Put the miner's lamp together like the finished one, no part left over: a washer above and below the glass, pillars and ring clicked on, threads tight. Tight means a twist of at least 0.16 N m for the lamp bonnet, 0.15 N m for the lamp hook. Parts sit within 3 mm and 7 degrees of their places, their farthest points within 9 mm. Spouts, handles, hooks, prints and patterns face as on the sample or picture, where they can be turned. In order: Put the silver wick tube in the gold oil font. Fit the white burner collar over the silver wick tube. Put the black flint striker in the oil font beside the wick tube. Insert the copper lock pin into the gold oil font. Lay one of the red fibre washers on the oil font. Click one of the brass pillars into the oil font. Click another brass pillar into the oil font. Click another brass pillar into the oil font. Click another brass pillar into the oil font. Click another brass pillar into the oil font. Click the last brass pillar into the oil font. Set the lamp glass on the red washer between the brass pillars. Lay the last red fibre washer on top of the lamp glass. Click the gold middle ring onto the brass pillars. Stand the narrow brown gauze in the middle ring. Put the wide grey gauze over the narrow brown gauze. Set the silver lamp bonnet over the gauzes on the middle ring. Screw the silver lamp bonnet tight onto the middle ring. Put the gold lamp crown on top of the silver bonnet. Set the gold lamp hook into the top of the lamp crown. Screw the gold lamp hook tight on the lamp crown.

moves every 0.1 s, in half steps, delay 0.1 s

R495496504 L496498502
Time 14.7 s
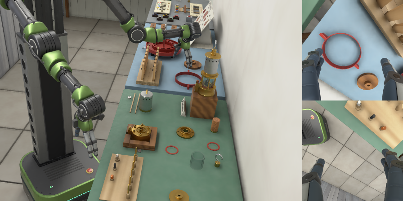C533 R446727517500600500559500419126t500425646i512574647m488574647e401641563 L563728730500600500441500581126t500575645i512426647m488426647e489674700

R505494491493494494500 L498488501500504500500
R523492473483484485500 L498472501500510500500
R537482459474466478500 L498446501499520498500
R545464451469448478500 L497422499501530497500
R541444453467426483500 L494408490501540497500
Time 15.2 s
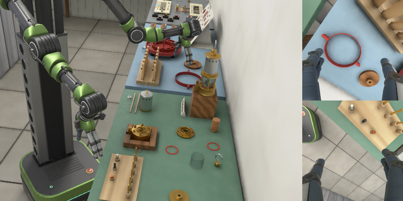C533 R452725511511599489571485431126t500425646i512574647m488574647e400647566 L564721730500600500450500587126t500575645i512426647m488426647e488675700

R534424458466408492500 L487402473502548499500
R518416471467396503500 L471416445502554499500
R497418488471392514500 L453438413502556499500
R469428513476394525500 L439464389500556500500
R442442537483400531500 L434480376501554502500
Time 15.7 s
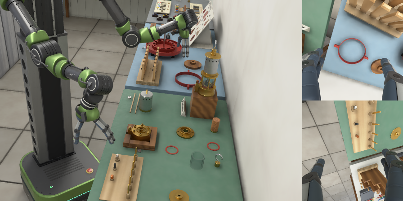C533 R457710505522596480597477493126t500425646i512574647m488574647e398655573 L559705720502600501482499598126t500575645i512426647m488426647e482679695

R420456563488408535500 L433488374501552502500
R409468583496418536500 L431490375499550503500
R402476599503424533500 L431490375499550503500
R402482608509428531500 L431490375498550501500
R401488612514430524500 L433492374498552501500
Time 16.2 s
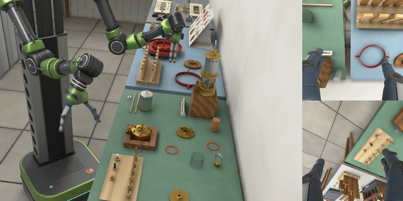C533 R438701522509599487580501560126t500425646i512574647m488574647e384677591 L543702690501600501525499597126t500575645i512426647m488426647e463688684

R403492616519432520500 L431492375498552501500
R408494607518428517500 L433490374499552503500
R418492594513422512500 L433490374499552503500
R430492577508424508500 L433490374498552501500
R443490560504430505500 L434490376498552501500
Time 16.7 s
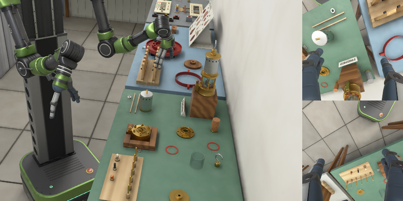C533 R419699544501600499537501593126t500425646i512574647m488574647e367688606 L529701662500600501560499580126t500575645i512426647m488426647e452691680

R457492544503444501500 L435490375498552501500
R469494530502458499500 L435492375498552501500
R481496517502474499500 L435490375498552501500
R490498508 L436490377498552501500
L442490385498548501500
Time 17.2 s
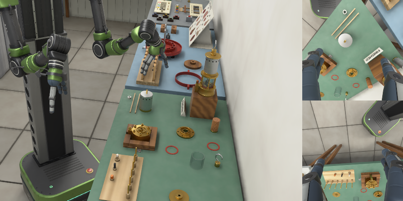C533 R413698550500600500507500600126t500425646i512574647m488574647e359691612 L515699635500600501586499551126t500575645i512426647m488426647e448691675

L447492398498542501500
L458494420498532501500
L467496442498524501500
L479496465498516501500
hold
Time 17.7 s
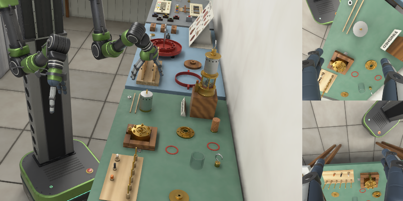C533 R413698550500600500507500600126t500425646i512574647m488574647e359691612 L507698618500600500596500529126t500575645i512426647m488426647e447690670

hold
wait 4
R497498503 L497498503
R495498504
hold
hold
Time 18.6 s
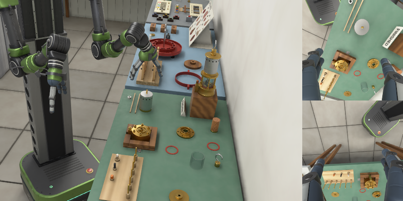C533 R413698551500600500507500600126t500425646i512574647m488574647e358691612 L506698618500600500596500527126t500575645i512426647m488426647e447690670

hold
hold
B501499503
L498498501 B505495511
B510489522
B516484533
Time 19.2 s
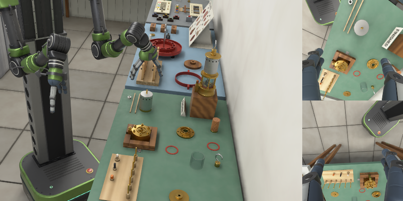C533 R415697551500600500505500600126t500425646i512574647m488574647e360691609 L507698619500600500596500529126t500575645i512426647m488426647e446690670

B521480543
B525476552
B528472560
B532469567
B535467573
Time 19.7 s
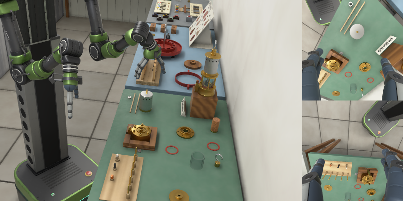C533 R432698542500600500489500599126t500425646i512574647m488574647e368691593 L513698625500600500590500544126t500575645i512426647m488426647e444690666

B537465577
B538464579
B539464580
B539465579
B538465577
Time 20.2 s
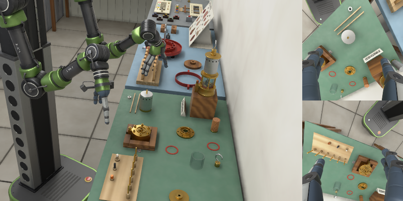C533 R469698536500600500459500591126t500425646i512574647m488574647e395691562 L519698640500600500571500570126t500575645i512426647m488426647e442690657

B535467573
B532469568
R497498503 B529472561
B525476553
B521480544
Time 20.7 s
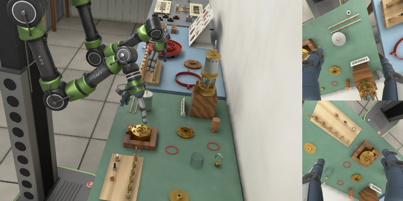C533 R499698540500600500437500578126t500425646i512574647m488574647e419691547 L522698653500600500551500586126t500575645i512426647m488426647e442690650

B516484535
B511488524
B506494513
hold
hold
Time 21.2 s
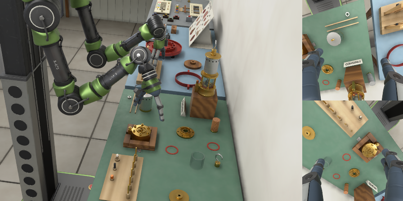C533 R511698543500600500430500571126t500425646i512574647m488574647e428691543 L522698658500600500543500590126t500575645i512426647m488426647e443690648

hold
hold
hold
hold
hold
